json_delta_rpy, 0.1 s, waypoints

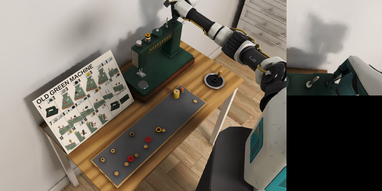R 411 -781 281, 4 -4 -100, 49 -87 6, 0, tips 14 38 124, 16 54 125, 7 45 65, -10 42 57, -22 41 52. Base. Camera 271 431 1222, 15 -59 -80, -97 -24 0

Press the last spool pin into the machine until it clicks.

{"arm": {"position": {"x": -3.1, "y": 1.0, "z": -25.7}, "rotation": {"roll": 0.2, "pitch": 0.2, "yaw": -0.1}, "thumb": {"thumb_x": 3.0, "thumb_y": 7.1, "thumb_z": -2.0}, "index": {"index_x": 0.7, "index_y": -6.4, "index_z": -2.1}, "middle": {"middle_x": 0.0, "middle_y": 0.0, "middle_z": -0.1}, "ring": {"ring_x": -0.1, "ring_y": -0.7, "ring_z": 0.5}, "little": {"little_x": 0.3, "little_y": 0.0, "little_z": 0.0}}, "base": {"forward": 0.0, "left": -0.6, "turn_left": 0.0}}
